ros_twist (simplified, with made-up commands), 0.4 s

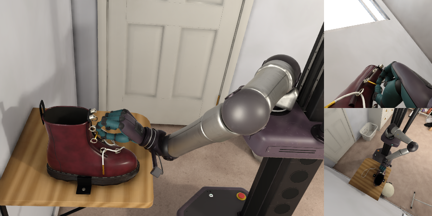R 596 130 162, 99 -8 -13, 15 23 96, 0, tips 17 38 106, 19 52 108, 6 44 67, -10 41 60, -22 40 54. Base. Camera 507 815 748, -10 -80 -59, -99 5 11

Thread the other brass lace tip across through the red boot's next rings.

twist: {linear: {x: 0.004, y: 0.023, z: -0.008}, angular: {x: 0.06, y: -0.03, z: -0.09}}
gripper: {position: 0.000}
thumb: {thumb_x: 0.000, thumb_y: 0.000, thumb_z: 0.000}
index: {index_x: 0.000, index_y: 0.000, index_z: 0.000}
middle: {middle_x: 0.000, middle_y: 0.000, middle_z: 0.000}
ring: {ring_x: 0.000, ring_y: 0.000, ring_z: 0.000}
little: {little_x: 0.000, little_y: 0.000, little_z: 0.000}
cmd_vel: {linear: {x: 0.000, y: 0.000}, angular: {z: 0.000}}
